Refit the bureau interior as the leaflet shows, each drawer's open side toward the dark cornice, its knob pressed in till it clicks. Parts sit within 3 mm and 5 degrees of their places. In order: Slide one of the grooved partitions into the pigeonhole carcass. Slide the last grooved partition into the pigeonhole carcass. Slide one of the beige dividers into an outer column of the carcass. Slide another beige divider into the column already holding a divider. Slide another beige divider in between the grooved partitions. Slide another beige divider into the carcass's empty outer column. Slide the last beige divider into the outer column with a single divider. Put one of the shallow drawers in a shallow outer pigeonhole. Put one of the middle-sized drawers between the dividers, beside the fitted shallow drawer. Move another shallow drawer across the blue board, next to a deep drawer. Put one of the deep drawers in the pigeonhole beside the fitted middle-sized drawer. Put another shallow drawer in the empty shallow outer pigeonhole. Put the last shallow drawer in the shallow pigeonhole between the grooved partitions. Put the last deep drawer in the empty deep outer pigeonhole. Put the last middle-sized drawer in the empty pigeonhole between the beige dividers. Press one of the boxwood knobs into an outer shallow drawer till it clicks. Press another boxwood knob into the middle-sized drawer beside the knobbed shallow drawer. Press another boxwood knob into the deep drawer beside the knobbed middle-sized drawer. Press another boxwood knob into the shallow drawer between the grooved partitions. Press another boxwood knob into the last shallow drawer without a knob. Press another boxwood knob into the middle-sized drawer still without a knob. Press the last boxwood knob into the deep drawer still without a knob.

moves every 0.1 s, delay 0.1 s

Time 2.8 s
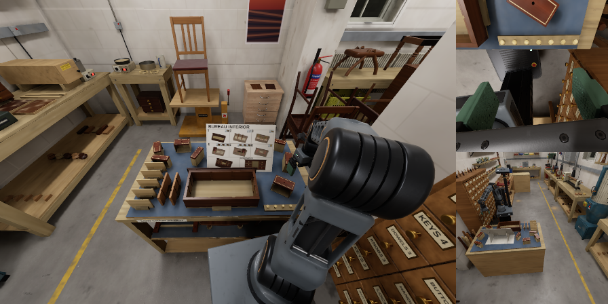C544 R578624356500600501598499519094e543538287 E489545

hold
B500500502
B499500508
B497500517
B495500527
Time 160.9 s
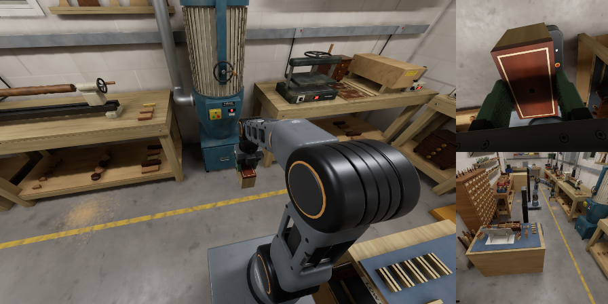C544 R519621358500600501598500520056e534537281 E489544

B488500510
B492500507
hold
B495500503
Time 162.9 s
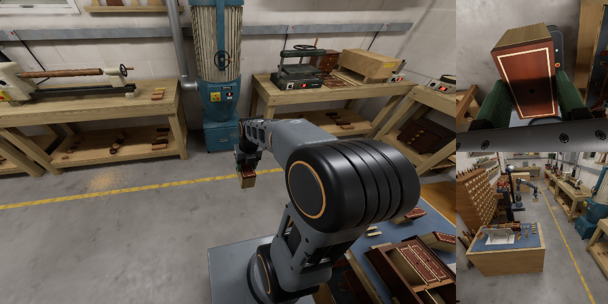C544 R519621358500600501598500519056e534537281 E489544

B476500500
B486500500
hold
B499500497
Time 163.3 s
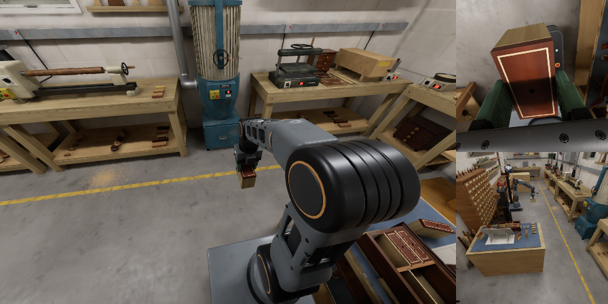C544 R519621358500600501598500519056e534537282 E489544

B498500490
B497500482
B495500474
R501500501 B494501467
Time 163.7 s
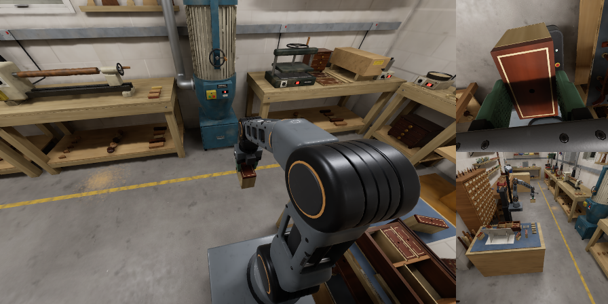C544 R519621358500600501598500519056e534537281 E489544

B493501461
B492501455
B490501450
B489501444
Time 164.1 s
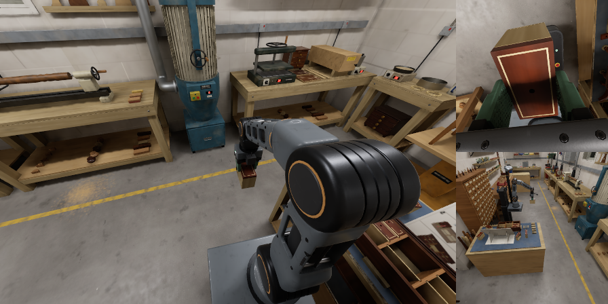C544 R519621358500600501598500520056e534537281 E489544

B488501439
B487501434
B486501430
B486501426
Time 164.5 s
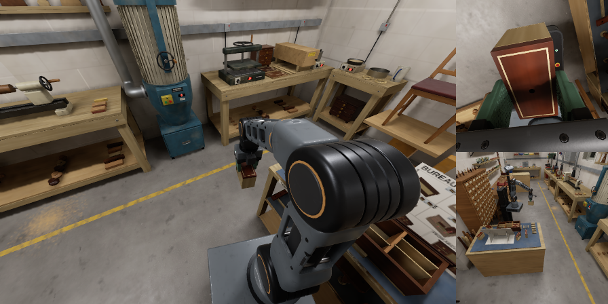C544 R519621358500600501598500519056e535537280 E489544

R501500500 B485501423
R501500500500501500500 B484502421
B484502419
B484502418
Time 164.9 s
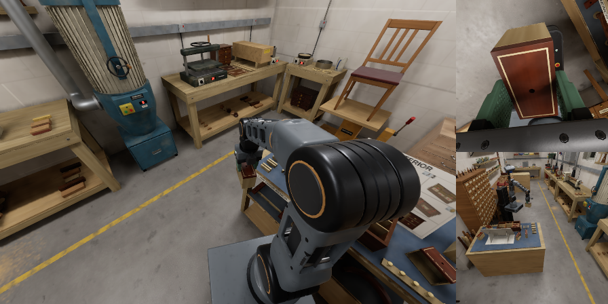C544 R520621358500600501598500519056e534537281 E489544

B484502417
B484502416
B484502417
B484502418
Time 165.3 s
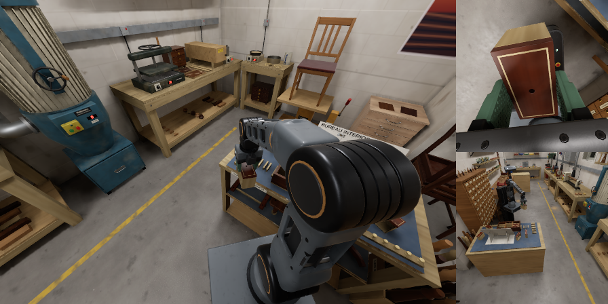C544 R520621358500600501598500519056e534537281 E489544

B484502420
B485502422
B486502424
B486502427
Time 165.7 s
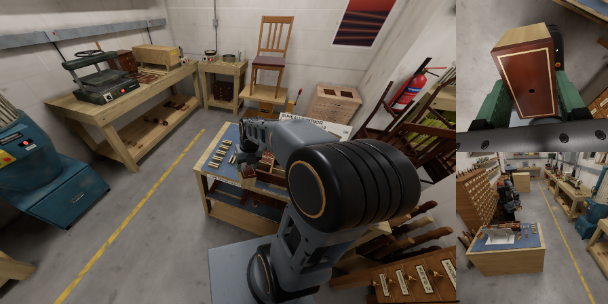C544 R520621358500600501598500519056e534537281 E489544

B486502430
B487502436
B489501440
B490501444
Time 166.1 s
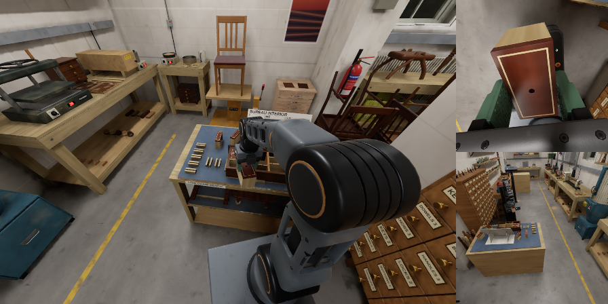C544 R520621358500600501598500519056e534537281 E489544

R499499500 B491501448
B491501454
B493501461
R500500500 B494501467
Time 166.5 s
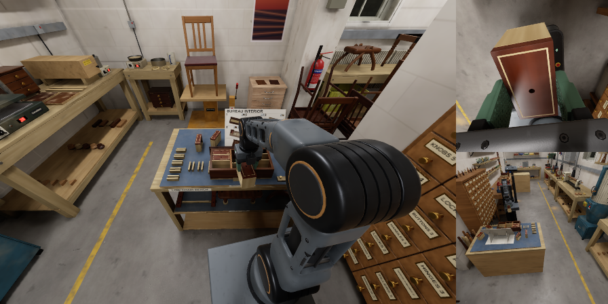C544 R519621358500600501598500519056e534537281 E489544

R500500501500499500500 B495501473
R500500500 B496501480
B498501487
R499500500
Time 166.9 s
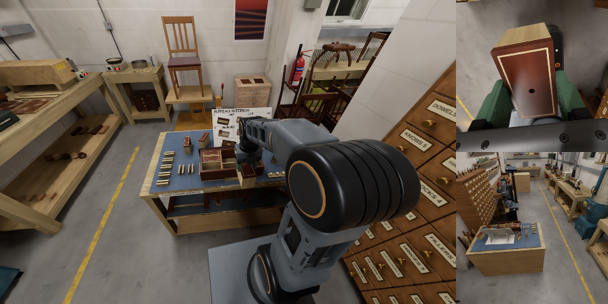C544 R519621358500600501598500520056e534537281 E489544

hold
hold
hold
B502500502
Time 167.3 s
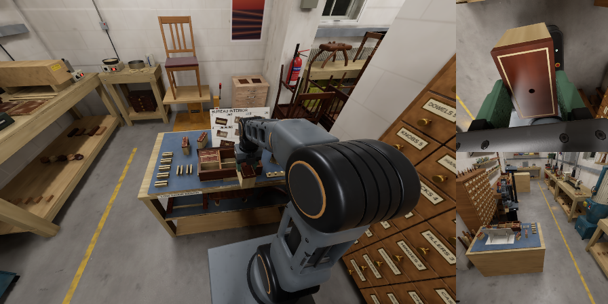C544 R519621358500600501598500519056e534537281 E489544

B512500507
B528500515
B542500519
B551500521
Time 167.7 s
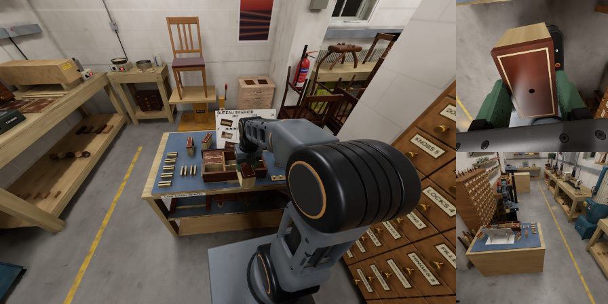C544 R519621358500600501598500519056e535537279 E489544

B554501525
B552500526
B544500522
B532500516
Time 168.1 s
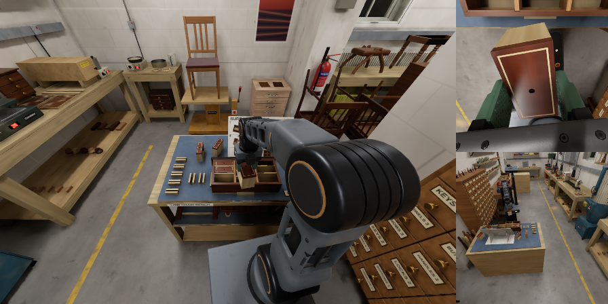C545 R519621358500600501598500519056e534537280 E489544

B517499508
B510499493
B519499478
B534498461
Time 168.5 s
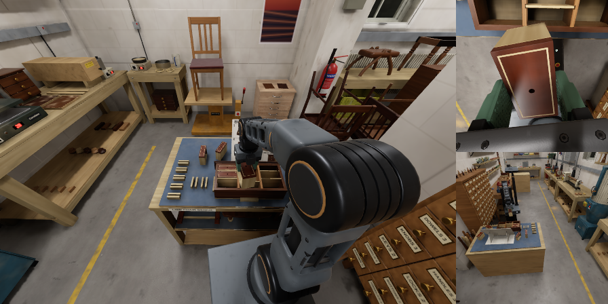C544 R519621359500600501598500519056e534537281 E489544

R500502505 B545497447
B546497445
B540497454
B528498469
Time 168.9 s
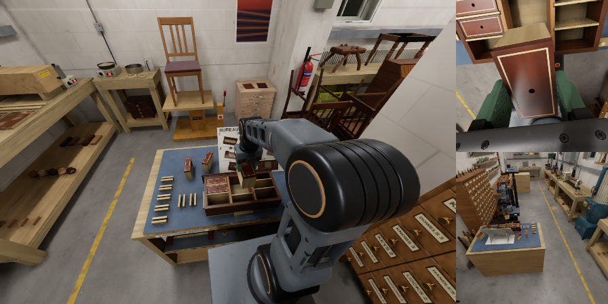C544 R519621358500600501598500519056e534537281 E489544

B512499488
R500498497
hold
hold
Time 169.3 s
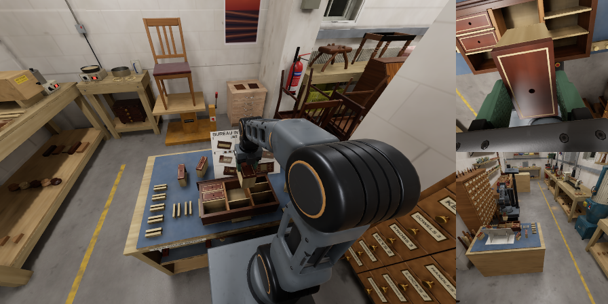C544 R519621358500600501598500519056e534537281 E489544

hold
hold
hold
hold
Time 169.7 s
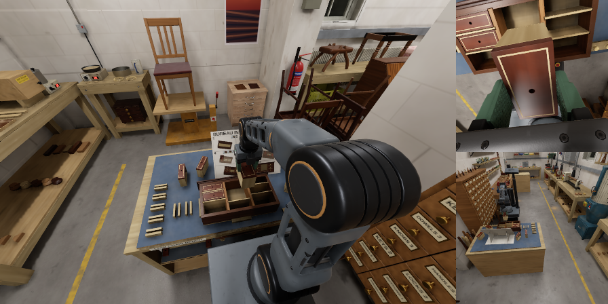C544 R519621358500600501598500519056e534537281 E489544

R495494497500506500500 B500500500
R490490494500514500500
R484497491500522500500
R479508488500528500500
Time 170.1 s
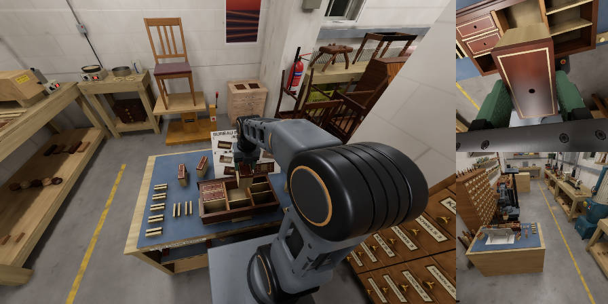C544 R515619356500600501600500500056e534536279 E489544

R477515487500530500500
R477517487500530501500
R477518487500530501500
R477519487500531500500
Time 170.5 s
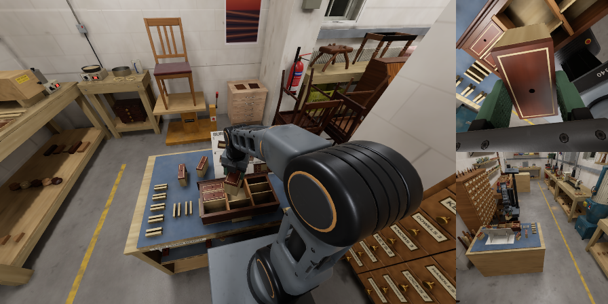C544 R506625351500600501592500461056e533537279 E489544

R477520487500531500500
R477520487500531501500
R478521487500531501500
R478521487500531501500
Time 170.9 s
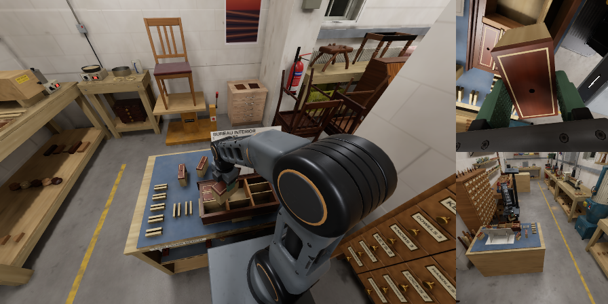C544 R496634345500600501565501424056e530537282 E489544

R478524487500530500500
R479526489500528500500
R484526492500521501500
R490522494500513501500
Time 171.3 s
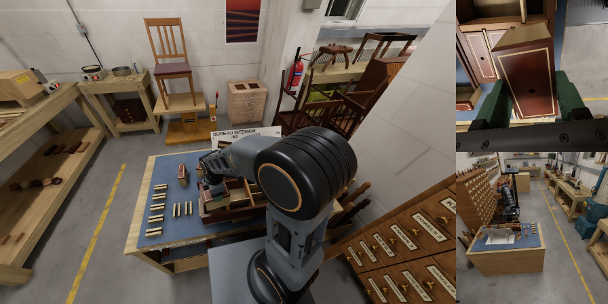C544 R487645340500600501527501404056e525538287 E489544

R496512497500506500500
R499504499500502500500
hold
hold
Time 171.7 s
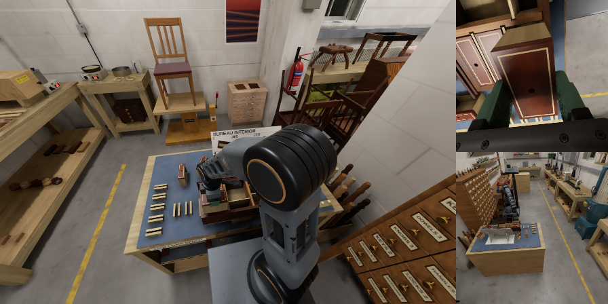C544 R485650339500600501519501402056e522540290 E489544

R500503501
R500507501
R500508500
R500508500
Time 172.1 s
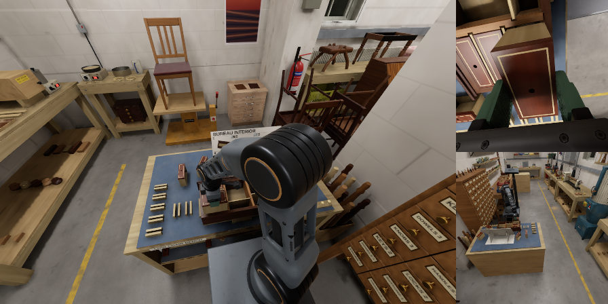C544 R485652339500600501519501402056e521540291 E489544

R500505500
hold
hold
R500497500
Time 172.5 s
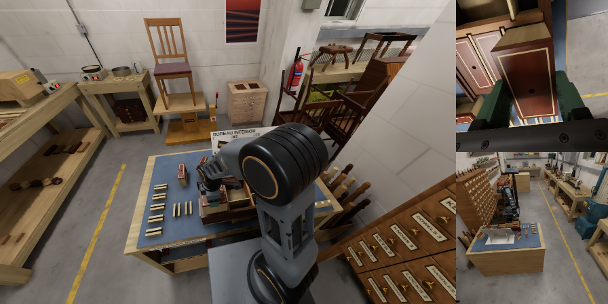C544 R484653339500600500519500402056e520541293 E489544

R500490500500500500500
R500490500
hold
R500499501
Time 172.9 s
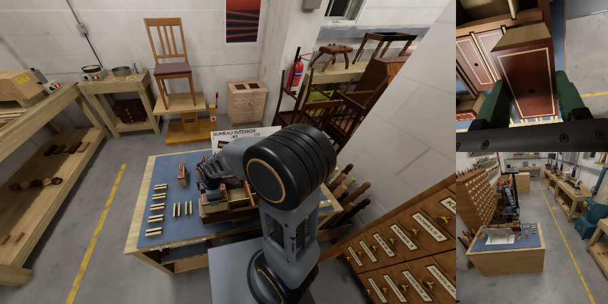C544 R485650339500600500519501402056e521540291 E489544

hold
hold
hold
R500504499
R501508499
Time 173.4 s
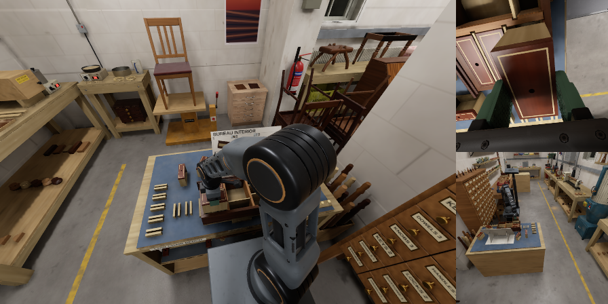C544 R485650339500600500519500402056e522540291 E489544

R501510499
R500509500
R500505500
hold
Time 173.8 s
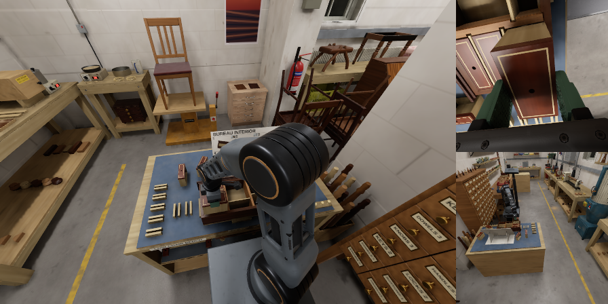C544 R485653339500600500519500402056e520541293 E489544

R500505499
hold
R500504499
R500497500
R500490501
R500490501
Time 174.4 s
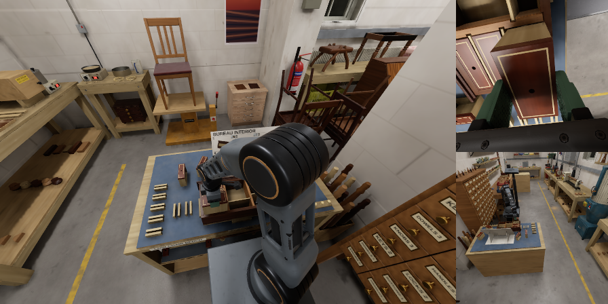C544 R485652339500600500519500402056e521540292 E489544

hold
hold
R500503501
R499507502
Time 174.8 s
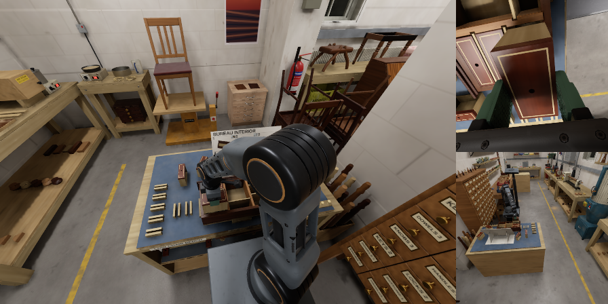C544 R485650339500600500519500402056e522540291 E489544

R499510502
R500509501
R501505500
hold
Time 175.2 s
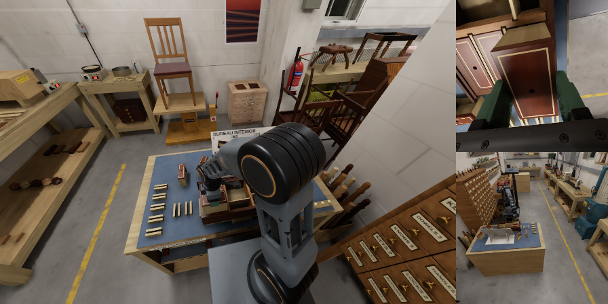C544 R485653340500600500519500402056e520541293 E489544

hold
hold
R500512499
R500525499
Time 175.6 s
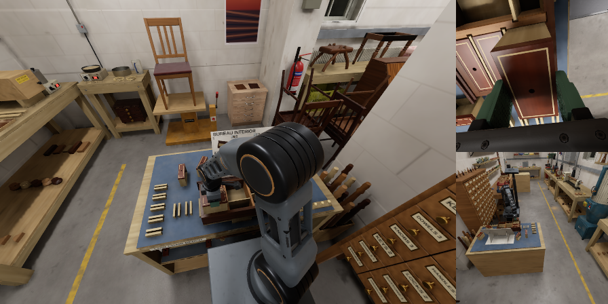C544 R485654340499600501519501402056e519541294 E489544

R500532500499500500500
R500533500
R500527500
R500518499
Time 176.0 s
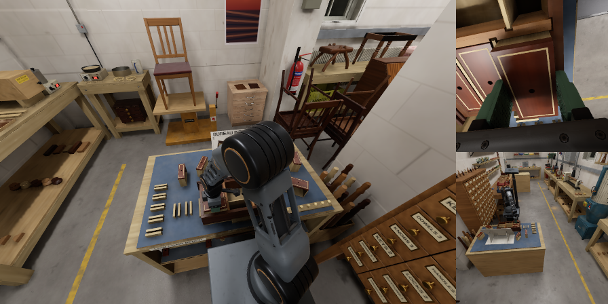C544 R485668340499600500519500402056e513546302 E489544

R500508499
hold
hold
R500500499500500500514
R500500500500500500505
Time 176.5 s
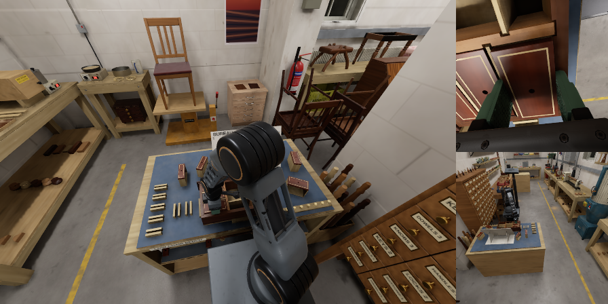C544 R485672340499600500519501402056e511548305 E489544

R500500500
hold
hold
hold
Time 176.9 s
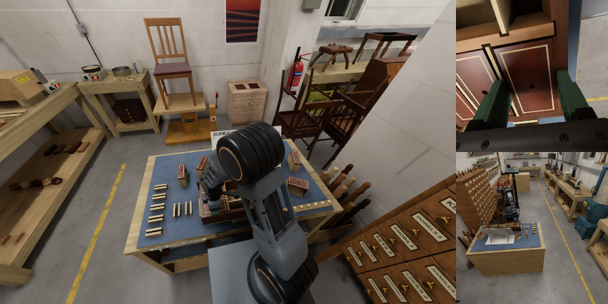C544 R484672340499600500518501402061e511548305 E489544

R500498501499499500500
R497489508499496500500
R494480517500492500494
R490481527500487500500
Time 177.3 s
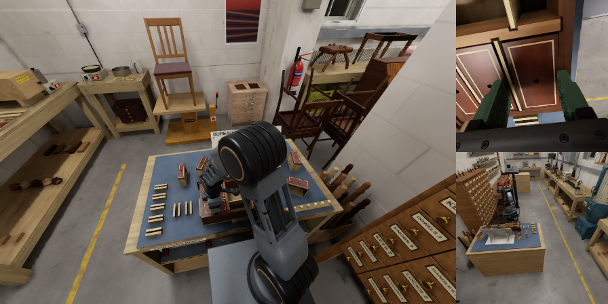C544 R484669342499600500523500403061e511548305 E489544

R487488536500483500500
R485494540500481500500
R485496540500481500500
R485497539501481500500
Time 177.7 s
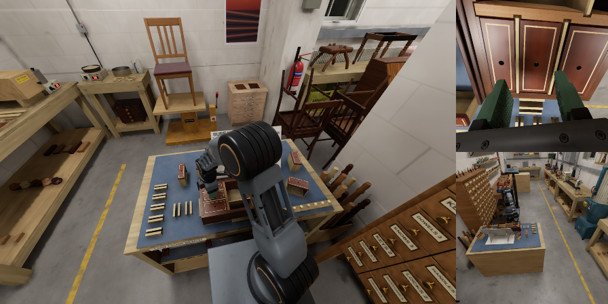C544 R478664358500600499547500412055e511550309 E489544

R486497539501481500500
R486497540500481500500
R486497540500481500500
R485498540501482501500
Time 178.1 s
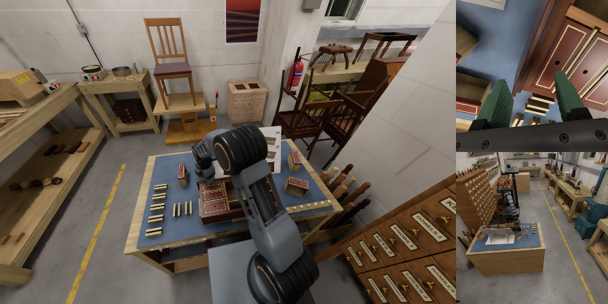C544 R472662375500600500570500429055e507558318 E489544

R485498539501482501500
R485498539500481500500
R485498540500481500500
R485501540501481500500
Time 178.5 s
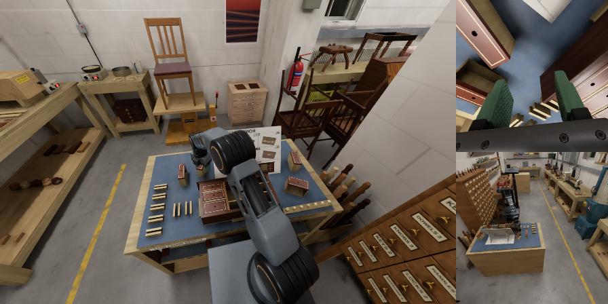C544 R465661392500600500587500451055e504569327 E489544

R486504538501482501500
R489511530500486501500
R493515521500490500500
R496511511501495500500
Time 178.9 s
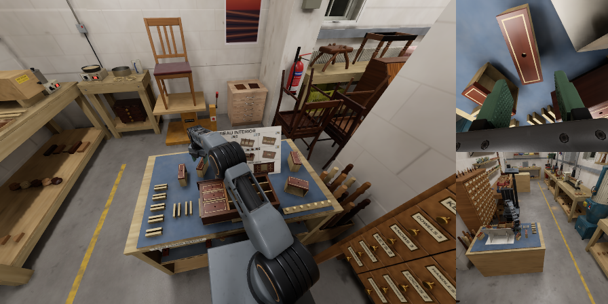C544 R460665406500600499597500474055e500586336 E489544

hold
R500500500
hold
R500502501
